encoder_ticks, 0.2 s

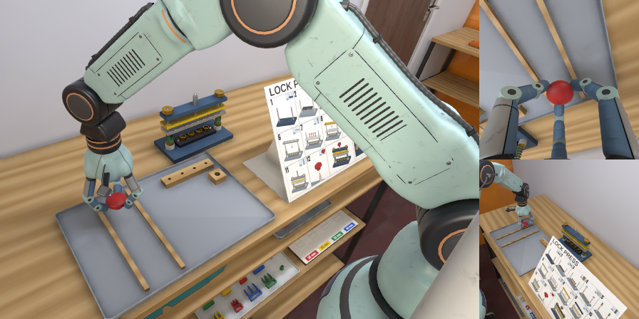R joints -31 44 84 -3 47 -1, 489 304 73, 0 1 -100, 82 57 1, 39, tips 0 -26 147, 24 14 147, -24 14 147. Torso joints 309. Base. Camera -29 428 612, 57 -52 -64, -61 -79 9
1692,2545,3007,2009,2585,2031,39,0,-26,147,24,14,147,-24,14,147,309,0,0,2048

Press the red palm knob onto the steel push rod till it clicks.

1734,2516,3000,2009,2621,1954,24,0,-21,145,19,11,145,-18,10,144,309,0,0,2048
